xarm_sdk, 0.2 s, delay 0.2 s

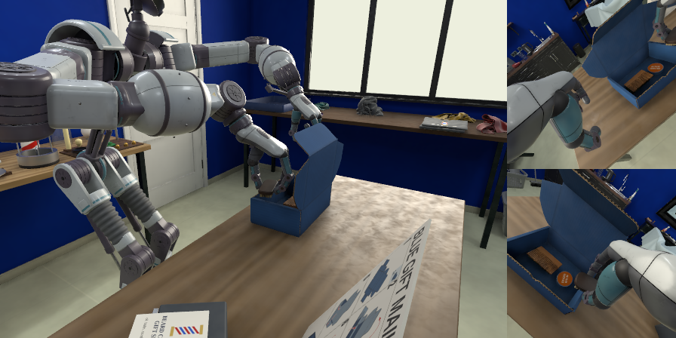R 659 -223 132, 1 1 -100, 100 -5 0, 35, tips 22 28 153, 30 83 154, 6 84 155. L 703 130 171, 0 0 -100, -89 46 0, 39, tips 22 -18 143, 22 -99 145, 9 -55 93. Base. Camera 853 -1024 461, -27 90 -33, 96 29 1
right.set_servo_cartesian([658.6, -223.0, 131.6, 179.7, -0.7, 87.2])
right.set_gripper_position(249)
right.move_thumb(21.7, 28.5, 153.4)
right.move_index(30.0, 83.0, 154.4)
right.move_middle(6.3, 84.4, 154.9)
left.set_servo_cartesian([703.1, 130.4, 171.3, -180.0, -0.2, -117.5])
left.set_gripper_position(276)
left.move_thumb(22.4, -17.6, 143.2)
left.move_index(22.2, -98.6, 145.1)
left.move_middle(8.8, -54.5, 92.6)
base.move(0.0, 0.0, 0.0)

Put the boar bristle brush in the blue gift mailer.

right.set_servo_cartesian([683.9, -168.0, 84.8, 179.8, -0.2, 74.6])
right.set_gripper_position(142)
right.move_thumb(22.5, 45.8, 149.7)
right.move_index(29.6, 71.6, 151.8)
right.move_middle(6.5, 77.0, 152.7)
left.set_servo_cartesian([702.7, 130.6, 171.7, -179.9, -0.3, -117.5])
left.set_gripper_position(279)
left.move_thumb(22.5, -17.5, 143.1)
left.move_index(22.8, -98.4, 144.7)
left.move_middle(8.8, -54.5, 92.3)
base.move(0.0, 0.1, 0.0)
